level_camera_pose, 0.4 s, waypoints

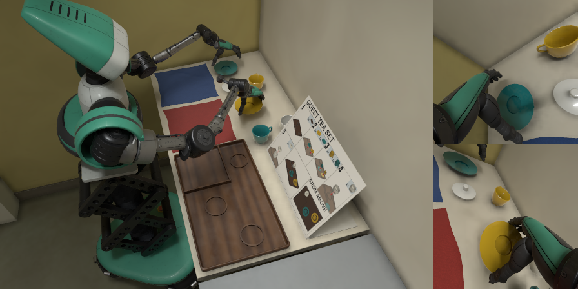R 87 1074 1180, 0 100 1, 58 -1 81, 96, tips 16 -21 118, 21 113 121, 4 109 123, -13 105 122, -28 103 103. L -6 1080 1524, 0 100 0, -90 0 -43, 96, tips 14 28 114, 21 -122 114, 4 -122 115, -13 -123 111, -29 -119 90. Base. Camera 1142, -4 75 66, 100 5 0
R522768545500600501558499581096t500500500i500500500m500500500r500500500l500500500 L498770631500600500410500457096t500500500i500500500m500500500r500500500l500500500 B500500500

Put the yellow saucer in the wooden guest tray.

R521760525500600501565500576096t498506502i499490504m500498501r500497501 Lt501501499
